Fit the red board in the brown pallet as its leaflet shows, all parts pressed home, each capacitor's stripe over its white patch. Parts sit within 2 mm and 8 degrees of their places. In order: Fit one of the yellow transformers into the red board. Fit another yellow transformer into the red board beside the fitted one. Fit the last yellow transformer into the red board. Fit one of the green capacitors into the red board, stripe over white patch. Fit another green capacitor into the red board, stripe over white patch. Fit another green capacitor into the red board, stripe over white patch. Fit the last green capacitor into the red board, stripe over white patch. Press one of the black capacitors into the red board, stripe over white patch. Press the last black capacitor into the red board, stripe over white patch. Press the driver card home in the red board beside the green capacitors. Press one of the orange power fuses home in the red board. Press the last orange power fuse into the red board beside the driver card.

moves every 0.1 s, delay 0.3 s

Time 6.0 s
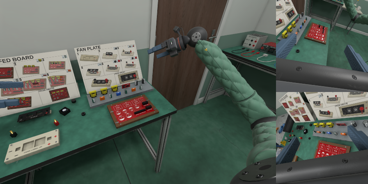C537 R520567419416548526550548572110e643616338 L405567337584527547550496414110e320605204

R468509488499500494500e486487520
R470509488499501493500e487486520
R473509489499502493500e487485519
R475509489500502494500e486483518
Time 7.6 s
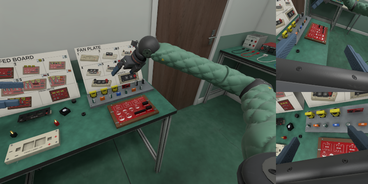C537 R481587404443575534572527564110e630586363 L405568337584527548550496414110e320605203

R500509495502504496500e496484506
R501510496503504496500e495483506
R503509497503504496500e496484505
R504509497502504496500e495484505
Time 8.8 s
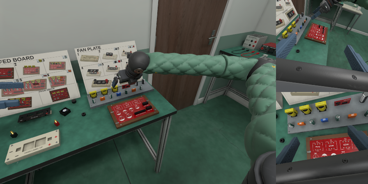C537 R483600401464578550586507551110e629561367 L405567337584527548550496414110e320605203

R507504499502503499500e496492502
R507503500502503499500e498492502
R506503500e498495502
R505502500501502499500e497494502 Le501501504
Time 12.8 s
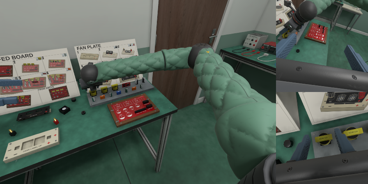C537 R432618416472576559590500543056e573557388 L405566337584527548550496414110e320605204

R501499500
R502499500
R503499500
hold
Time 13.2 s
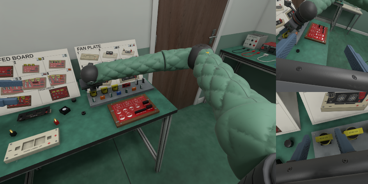C537 R432618416472576559590500543056e573557388 L405566337584527548550496414110e320605204

hold
hold
R500506500 Le502499503
R500514500
R501517499
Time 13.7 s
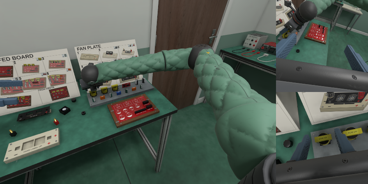C537 R433618416472576559590500543056e574557388 L405566337584527548550496414110e320605204

R502515499
R501507500
hold
hold
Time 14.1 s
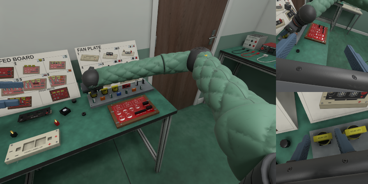C537 R433625416472576559590500543056e573562388 L405568337584527548550496414110e321605203

R502498499500500500460
R502498500500500500460
R501499500500500500460
R501499500500500500460
R501499499500500500490
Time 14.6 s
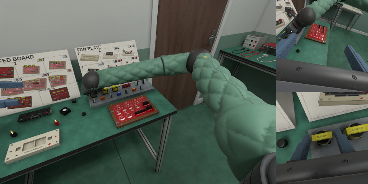C537 R433627416472576559590500543056e573562388 L405567337584527548550496414110e321605203

R501499499500500500490
R501498499500500500490
R501492499
R503485499
R510477495e507488500
R519474488 Le502504505
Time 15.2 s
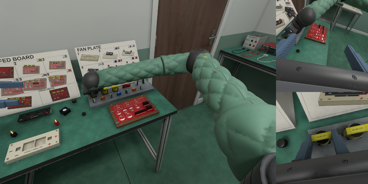C537 R433627416472576559590500543042e573562388 L405567337584527548550496414110e321605203

R531479481
R541487476
R545498473
R544498473
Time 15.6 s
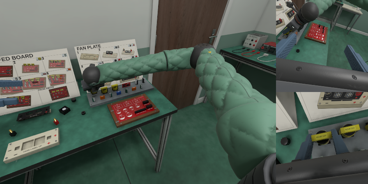C537 R438617412472576559590500544042e581555387 L405567337584527548550495414110e321605203

R545499472500500500500
R544500473e538501488
R543505474
R539512476
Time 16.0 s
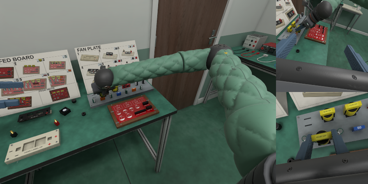C537 R453616403472576559590500544042e593556384 L405568337584527548550496414110e320605203

R527519483
R514521492
R504514497e499507500
R501504499e497501501
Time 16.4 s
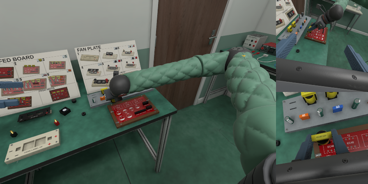C537 R470619392472576559590500544042e609558378 L405567337584527548550496414110e320605203

Re497499502
hold
hold
hold
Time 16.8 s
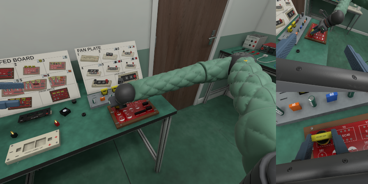C537 R474626390472576559590500544042e612562377 L405569337584527548550496414110e320606203

R501500499
R500501499
R500502499
R501503500
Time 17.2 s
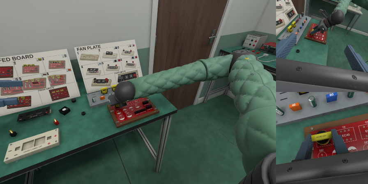C537 R474624390472576559590500544042e612560377 L405567337584527548550496414110e320605204

R501504500
R501504499
R501502499
hold
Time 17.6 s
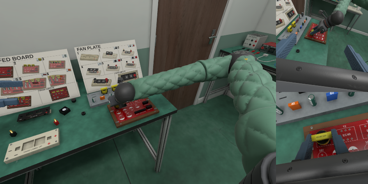C537 R474625390472576559590500544042e612561377 L405567337584527548550496414110e320605204

hold
R501500500
R501498500500500500510
R501498500500500500505
hold
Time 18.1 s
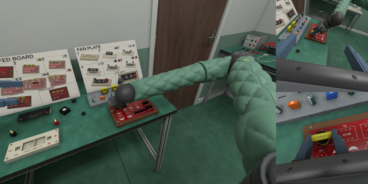C537 R474626390472576559590500544042e612561377 L405567337584527548550496414110e320605204

hold
R501496499
R501487499
R499477501
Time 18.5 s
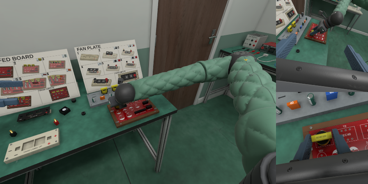C537 R474626390472576559590500544047e612561377 L405567337584527548550496414110e320605204

R492473510e492487504 Le501503504
R484475521e484487508
R476483530e477492510
R472492536500500500509e473497511
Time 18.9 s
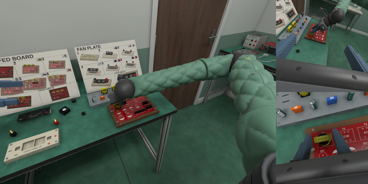C537 R472619392472576559590500544047e611558377 L405566337584527548550496414110e320605204

R470497540e469500512
R471499539e468501511
R471499538e467501511 Le501501503
R473503535e469505510
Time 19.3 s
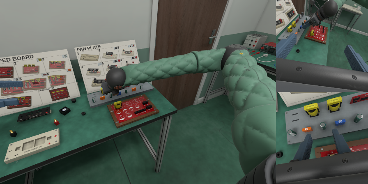C537 R463615405472576558590500544047e604555380 L405567337584527548550496414110e320605204

R480507528e474507508
R488510517e481506505
R496507507e489505503
R500501502e495504501
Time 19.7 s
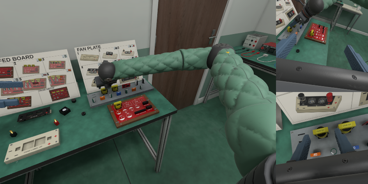C537 R450617421472576558590500543056e591556385 L405567337584527548550496414110e320605203

Re496505501
R501499499
R501501499
R500506499
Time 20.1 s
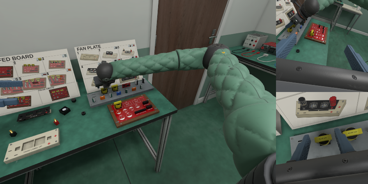C537 R448618424472576559590500543056e589556385 L405566337584527548550496414110e320605203

R501513499499500500500
R501516499
R501514500
R501508499
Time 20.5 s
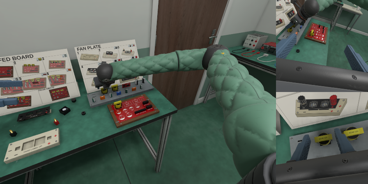C537 R448621423472576558590500544056e588558385 L405566337584527548550496414110e320605203

hold
hold
R501498500500500500460
R501499500500500500460
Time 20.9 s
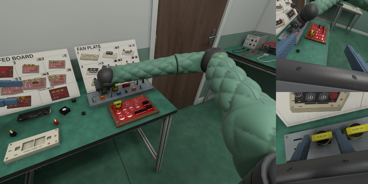C537 R448626423472576558590500544056e588560385 L405566337584527548550496414110e320605203

R501499500500500500460
R502499499500500501460
R502497499500500501490
R502491499500500500490e496497501
R502483499500500500490e497491501
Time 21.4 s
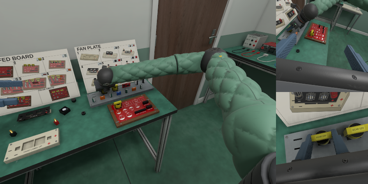C537 R448626423472577558590500544042e588560385 L405566337584527548550496414110e320605203

R505471496e502487500
R512464491e510487498
R527473482e522491494 Le501500504
R540486473e534496490 Le501505505
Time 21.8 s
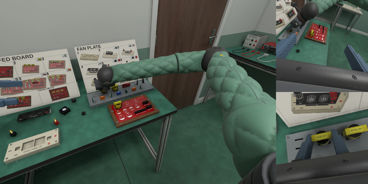C537 R448623423472576558590500544042e589558385 L405566337584527548550496414110e320605203

R547496468e542502486
R547498468e540503485
R547499468e541502483 Le502503506
R545501469e539503482
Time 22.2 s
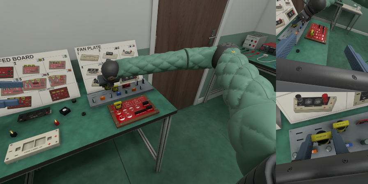C537 R458613416472576558590500544042e600554382 L405567337584527548550496414110e320605203

R542511470e536509482 Le501508507
R535517476e528508485
R521527485
R508525494
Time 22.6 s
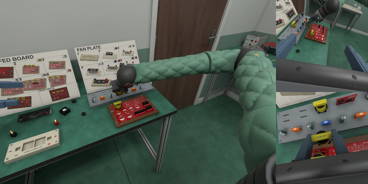C537 R479614401471576558590501544042e622556372 L405567337584527548550496414110e320606203

R501517499
hold
R500498499
R501497498
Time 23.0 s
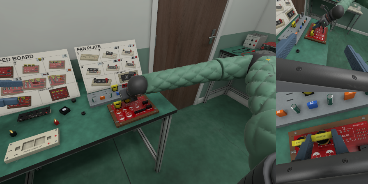C537 R487624396472577558590500544042e626559369 L405566337584527548550496414110e320605204

hold
hold
hold
R499498499
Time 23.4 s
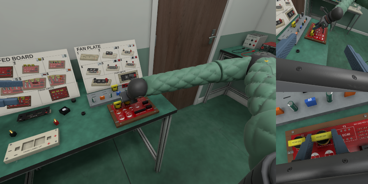C537 R487624396472576558590500544042e626559369 L405566337584527548550496414110e320605204

hold
hold
hold
R501499499
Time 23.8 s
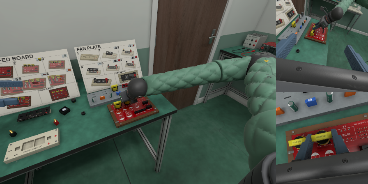C537 R486624396472576558590500544042e626559369 L405566337584527548550496414110e320605204

R502500499
R502501500
R501502500
R500503499
R500504499
R501504499
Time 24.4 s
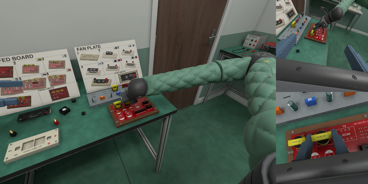C537 R487624396472576558590500544042e626560369 L405566337584527548550496414110e320605204

hold
hold
hold
R501499499
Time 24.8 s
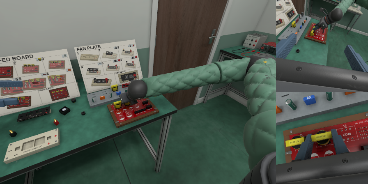C537 R487626396472576558590500544042e626561369 L405566337584527548550496414110e320605204

R500498499500500500510
R500498499500500500505
hold
hold
R501497499
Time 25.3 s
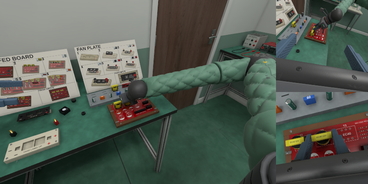C537 R486626396472576558590500544051e626561369 L405566337584527548550496414110e320605204

R501487499
R500477501e496489502
R493472510
R486474521
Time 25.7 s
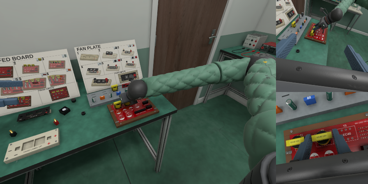C537 R487626396472576558590500544047e626560369 L405566337584527548550496414110e320605204

R478482532
R475492538500500500509e469496516
R473497541e468498517
R473498541e467498516 Le501499502
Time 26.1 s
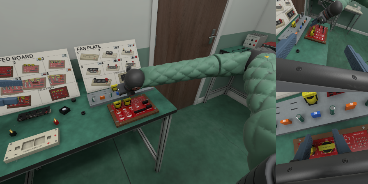C537 R482615403472576558590500544047e624555371 L405566337584527548550496414110e320605204

R474501539e466502515
R476501537501500500500e467504514
R482506527e474505510 Le501505506
R490510516
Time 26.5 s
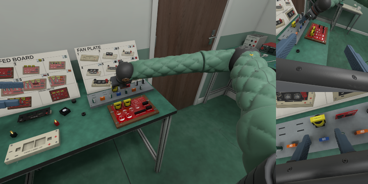C537 R471616420472577558590500544056e613555376 L405568337584527548550496414110e320605203

R496508507
hold
hold
hold
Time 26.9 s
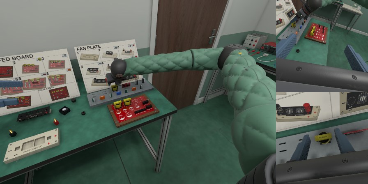C537 R464618431472576558590500544056e603555380 L405566337584527548550496414110e320605203

hold
hold
R501500500
hold
R502499499
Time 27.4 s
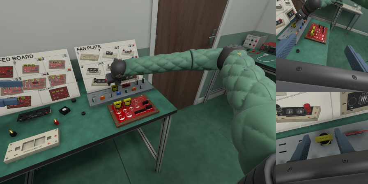C537 R464618431472576558590500544056e603556381 L405566337584527548550496414110e320605203

hold
hold
hold
R500506500
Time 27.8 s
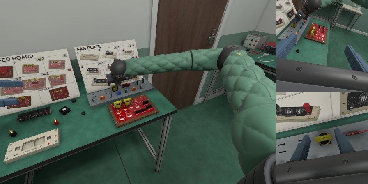C537 R464619431472576558590500544056e603556380 L405566337584527548550496414110e320605203

R500513500
R501516499
R501514499
R501508499
hold
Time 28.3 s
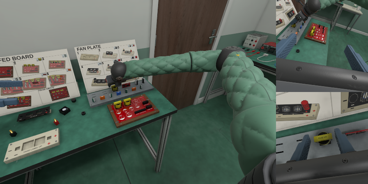C537 R464622431472576558590500544056e603557381 L405566337584527548550496414110e320605203

hold
R500499499500499500460
R500499499500500500460
R501499499500500500460
R501498499500500500460
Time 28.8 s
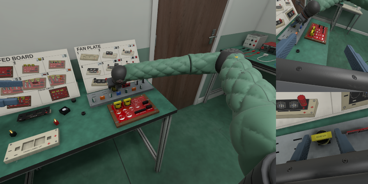C537 R464626431472576558590500544056e603560381 L405566337584527548550496414110e320605203

R501497500500500500490
R501491500500500500490
R502484498500500500490e498494501
R507474494e504488499
